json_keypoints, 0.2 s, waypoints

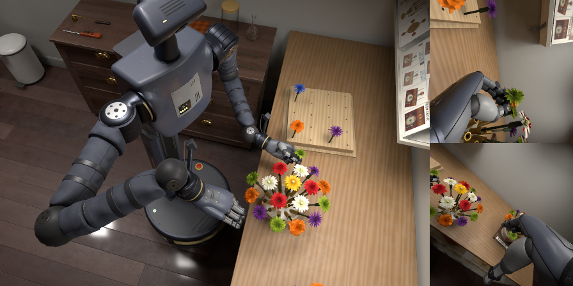R 442 -220 1238, 0 -1 -100, 87 49 0, 96, tips 15 -12 123, 21 106 124, 4 106 125, -13 107 122, -28 104 102. L 479 200 987, 86 -40 33, -52 -70 49, 2, tips 15 -37 124, 24 -54 125, 6 -55 125, -10 -43 56, -22 -42 51. Base. Camera 649 -461 2076, -36 40 -84, 76 66 -1
{"right": {"points": [441.6, -219.6, 1358.3, 391.3, -249.1, 1238.4, 492.1, -191.7, 1238.1], "thumb": [15.0, -12.1, 123.1], "index": [21.1, 105.7, 124.2], "middle": [4.0, 106.3, 125.3], "ring": [-12.5, 106.7, 121.6], "little": [-28.1, 104.4, 102.2]}, "left": {"points": [376.3, 247.6, 946.6, 473.2, 192.3, 992.2, 484.6, 207.9, 981.4], "thumb": [15.3, -37.3, 124.3], "index": [23.6, -54.1, 125.1], "middle": [5.7, -54.7, 125.0], "ring": [-10.0, -43.1, 55.8], "little": [-22.0, -42.0, 50.9]}, "base": [0.0, 0.0, 0.000]}

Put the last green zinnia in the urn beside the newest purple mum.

{"right": {"points": [441.7, -219.6, 1358.3, 391.4, -249.0, 1238.4, 492.2, -191.7, 1238.1], "thumb": [14.9, -12.0, 123.1]}, "left": {"points": [377.3, 244.5, 942.8, 474.7, 189.9, 987.8, 485.0, 204.0, 978.1], "thumb": [16.4, -47.3, 121.3], "index": [22.5, -48.3, 123.3], "middle": [5.5, -50.8, 123.1], "ring": [-10.3, -42.5, 56.1], "little": [-21.6, -42.1, 50.8]}}
